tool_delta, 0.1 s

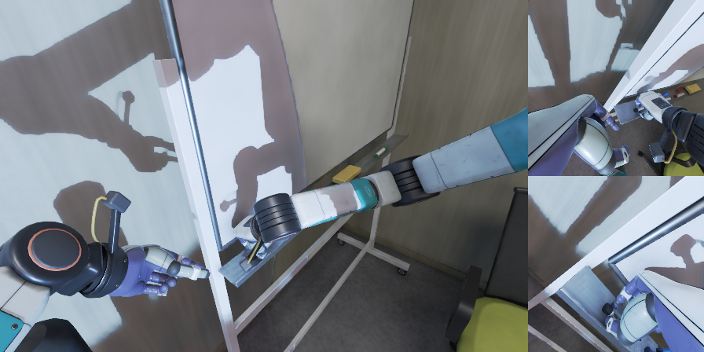R -54 452 452, 14 97 21, -70 -5 71, 0, tips 14 34 121, 17 61 122, 7 33 70, -8 29 64, -17 31 57. L -138 329 295, 83 54 15, 47 -50 -73, 13, tips 15 -25 122, 15 -70 123, 6 -36 87, -9 -31 78, -18 -32 70. Camera 1419, -3 47 88, 100 7 0

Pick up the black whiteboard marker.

R495497477498499499501t504512496i501487497m500500500r500500499l501500500 L500500499500500500501t500500500i500500500m500500500r500500500l500500501
